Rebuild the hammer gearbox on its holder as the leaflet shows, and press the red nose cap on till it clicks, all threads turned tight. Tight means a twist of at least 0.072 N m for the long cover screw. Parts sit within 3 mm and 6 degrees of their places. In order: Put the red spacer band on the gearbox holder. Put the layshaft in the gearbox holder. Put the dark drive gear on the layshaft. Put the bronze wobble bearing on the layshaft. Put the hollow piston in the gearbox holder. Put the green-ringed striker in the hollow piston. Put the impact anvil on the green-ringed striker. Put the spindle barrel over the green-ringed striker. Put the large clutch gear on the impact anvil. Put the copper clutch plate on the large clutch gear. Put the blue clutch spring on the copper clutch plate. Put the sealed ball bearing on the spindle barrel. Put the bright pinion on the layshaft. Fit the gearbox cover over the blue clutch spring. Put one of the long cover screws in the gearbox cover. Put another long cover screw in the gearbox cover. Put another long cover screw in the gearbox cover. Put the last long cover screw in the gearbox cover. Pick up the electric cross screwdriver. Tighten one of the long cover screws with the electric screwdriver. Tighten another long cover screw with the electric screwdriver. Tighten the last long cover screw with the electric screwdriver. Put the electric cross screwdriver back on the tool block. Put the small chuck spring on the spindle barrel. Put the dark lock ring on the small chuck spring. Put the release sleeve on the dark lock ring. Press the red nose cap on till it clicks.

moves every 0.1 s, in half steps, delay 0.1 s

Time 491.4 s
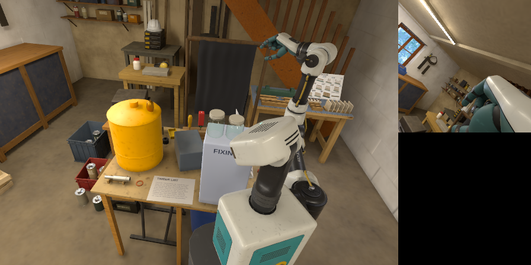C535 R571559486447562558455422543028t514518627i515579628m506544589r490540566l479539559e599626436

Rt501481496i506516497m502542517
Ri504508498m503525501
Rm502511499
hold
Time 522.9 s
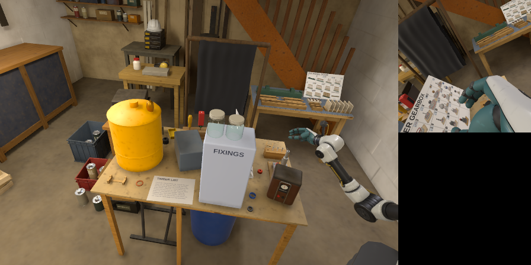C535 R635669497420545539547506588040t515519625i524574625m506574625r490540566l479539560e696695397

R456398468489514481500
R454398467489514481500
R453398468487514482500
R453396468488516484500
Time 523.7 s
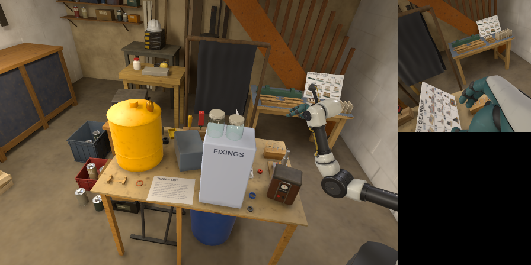C535 R618628485443569545566506575040t515519625i524574625m506574625r490540566l479539560e648663402

R457394467490516483500
R458400469488514484500
R459406471489514486500
R463416473492512486500
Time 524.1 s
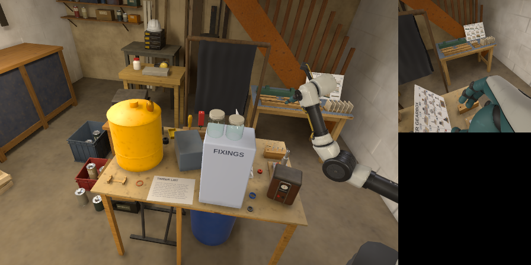C535 R610608479457579544575503567040t515519625i524574625m506574625r490540566l479539560e637636399

R470428476494510490500
R477446481495508491500
R488470488
R497490495
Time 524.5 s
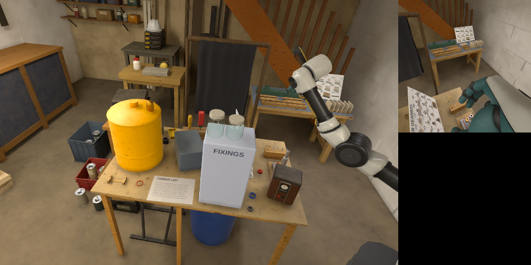C535 R604595475467584543579500561040t515519625i524574625m506574625r490540566l479539560e635612393

hold
hold
hold
hold
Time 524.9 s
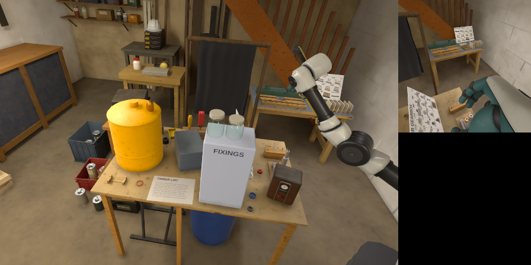C535 R604595475467584543579500561040t515519625i524574625m506574625r490540566l479539560e636610393

hold
R500498493
hold
hold
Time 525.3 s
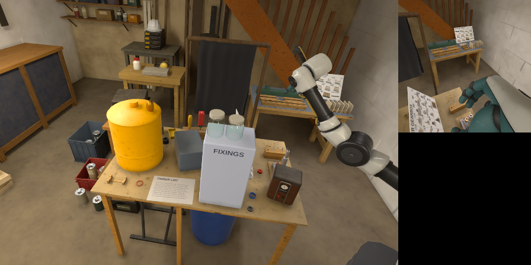C535 R604595475467584543579500561040t515519625i524574625m506574625r490540566l479539560e635611393

hold
R500496496t500499500i500503501m500498499
Rt500491501i498512502m499486492
Rt500480501i496522501m499476476
Rt500473499i495526498m500473461
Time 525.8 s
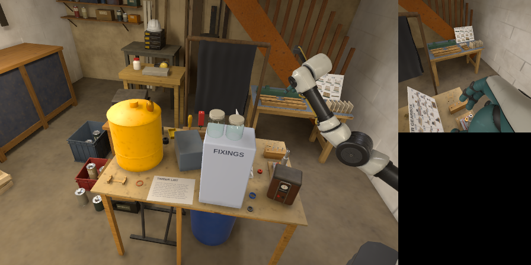C535 R604595475467584543579500561045t515514625i523582627m505565620r490540566l479539560e635611393

Rt500478497i494519496m501485462
Ri495509497m501494476
Rm501498492
Rm500500496
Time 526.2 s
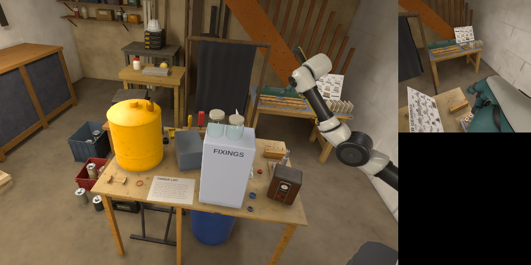C535 R604595475467584543579500561069t515489623i516603625m506544577r490540566l479539560e635611393

hold
hold
B501501500
B504503500
B508505500
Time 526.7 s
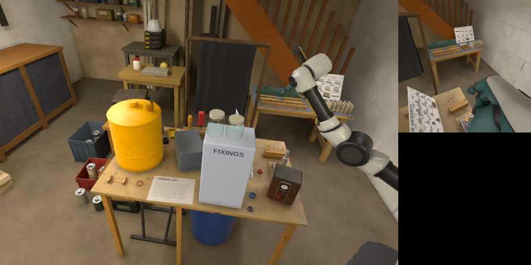C535 R604595475466584543579500561071t515488623i515603625m506544574r490540566l479539560e635611393

B512508500
B517511500
B521514500
B525517499
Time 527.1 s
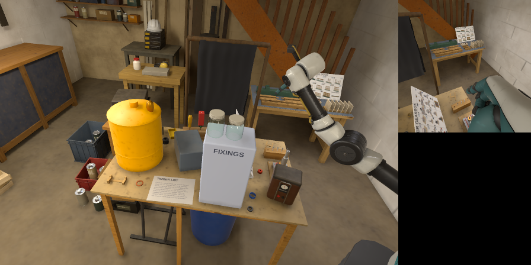C535 R598595477466584543579500561071t515488623i515603625m506544574r490540566l479539560e629611394

B529519499
B532521500
B534523500
B538526499
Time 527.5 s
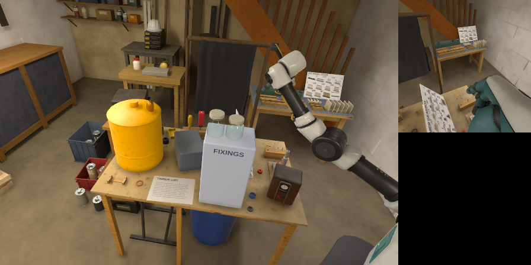C535 R583595481467584543579500561071t515488623i515604624m506544574r490540566l479539560e616611398

B541527499
B542528500
B545530500
B546530499
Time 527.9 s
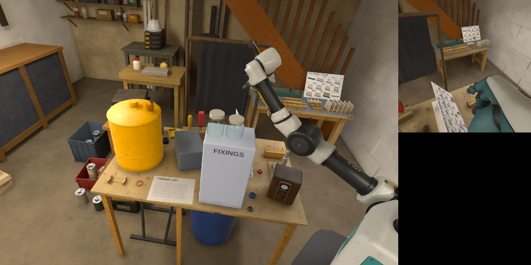C535 R562595487467584543579500561071t515488623i515604624m506544574r490540566l479539560e596611404

B547531499
B547532500
B548532500
B548532499
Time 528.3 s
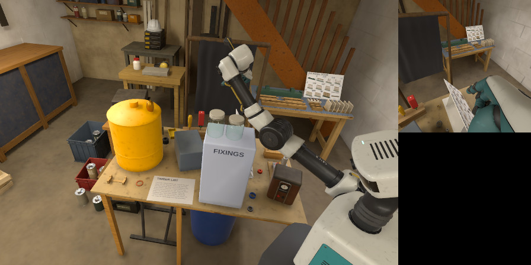C535 R539595494467584543579500561071t515488623i515604624m506544574r490540566l479539560e573611410

B547531499
B546531500
B545530500
B543529499
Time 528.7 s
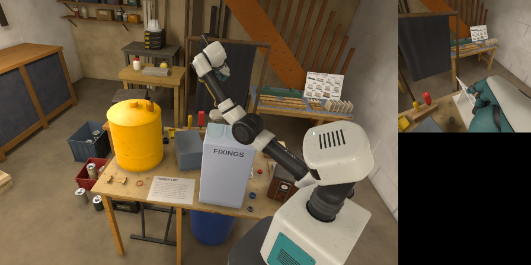C535 R516595500467584543580500561071t515488623i515604624m506544574r490540566l479539560e549611417

B541528499
B538526500
B536524500
B533522499
